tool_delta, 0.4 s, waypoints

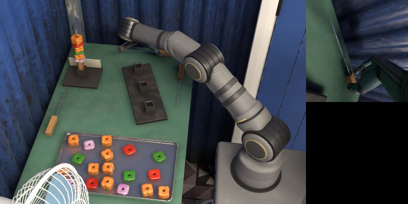R 26 1013 1185, 53 85 -6, 12 0 99, 17, tips 12 18 105, 13 60 105, 5 37 62. Base. Camera 1814, 0 74 68, 100 0 0

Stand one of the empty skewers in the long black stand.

R503500505499500500489t500508500i500492500m500500499 B500500500
